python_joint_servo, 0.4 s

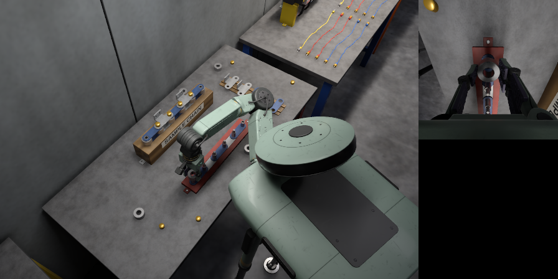R joints 42 103 -63 138 -61 98 -7, 471 142 80, 0 -1 -100, 95 30 0, 42. Torso joints 596. Base. Camera -113 471 1259, 47 -33 -81, -58 -82 0
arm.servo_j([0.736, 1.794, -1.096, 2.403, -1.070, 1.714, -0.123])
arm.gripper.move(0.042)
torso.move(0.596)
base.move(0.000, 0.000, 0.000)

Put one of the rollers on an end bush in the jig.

arm.servo_j([0.729, 1.792, -1.108, 2.407, -1.079, 1.706, -0.116])
arm.gripper.move(0.033)
